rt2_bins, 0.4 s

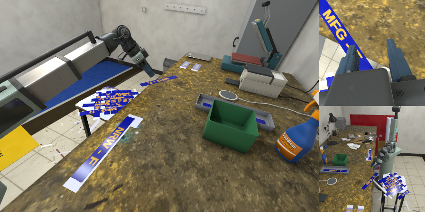R 402 -741 1087, -12 -63 -77, -98 18 0, 46. Camera -271 -502 1385, 74 -34 -58, -36 -93 10

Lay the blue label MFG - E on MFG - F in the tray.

0 143 161 104 128 129 199 131
